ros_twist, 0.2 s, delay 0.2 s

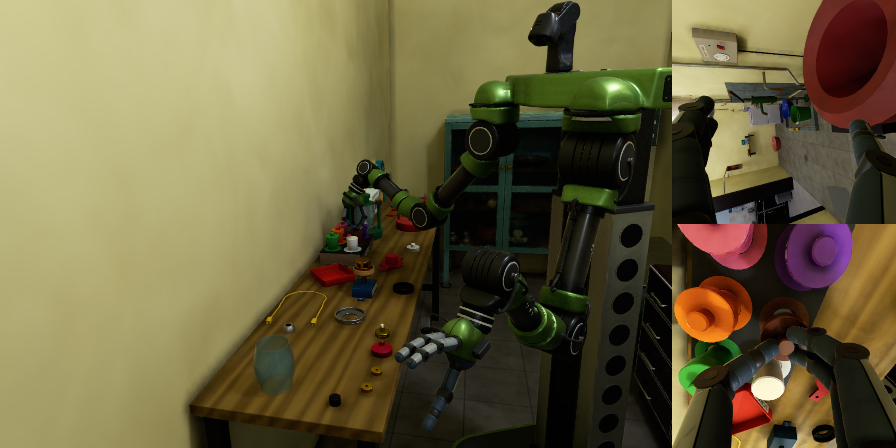R 392 -742 123, -5 0 -100, -100 7 5, 6, tips 0 -13 144, 12 11 146, -12 10 146. L 586 511 231, 82 47 -33, -29 -17 -94, 126, tips 0 75 145, 12 -74 147, -12 -74 147. Base. Camera 815 1122 690, -17 -94 -28, -98 19 -5

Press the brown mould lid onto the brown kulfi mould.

right_twist: {linear: {x: -0.008, y: 0.011, z: -0.061}, angular: {x: 0.00, y: 0.00, z: 0.00}}
right_gripper: {position: 0.000}
right_thumb: {thumb_x: 0.000, thumb_y: 0.000, thumb_z: 0.000}
right_index: {index_x: 0.000, index_y: 0.000, index_z: 0.000}
right_middle: {middle_x: 0.000, middle_y: 0.000, middle_z: 0.000}
left_twist: {linear: {x: -0.002, y: 0.005, z: -0.001}, angular: {x: 0.00, y: 0.00, z: 0.00}}
left_gripper: {position: 0.126}
left_thumb: {thumb_x: 0.000, thumb_y: 0.000, thumb_z: 0.000}
left_index: {index_x: 0.000, index_y: 0.000, index_z: 0.000}
left_middle: {middle_x: 0.000, middle_y: 0.000, middle_z: 0.000}
cmd_vel: {linear: {x: 0.000, y: 0.000}, angular: {z: 0.00}}
